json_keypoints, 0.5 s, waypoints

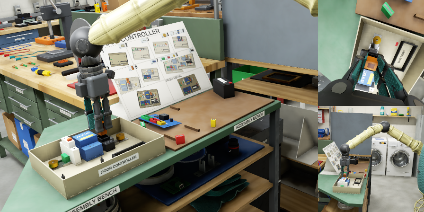R 865 73 84, 1 0 -100, -100 4 -1, 27. Camera -14 570 487, 72 -59 -35, -66 -75 -10
{"arm": {"points": [863.7, 73.6, 204.1, 888.1, 72.3, 84.2, 841.0, 74.1, 83.9]}}

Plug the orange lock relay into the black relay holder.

{"arm": {"points": [863.5, 73.3, 199.9, 874.1, 72.8, 80.0, 854.1, 73.6, 79.9]}}
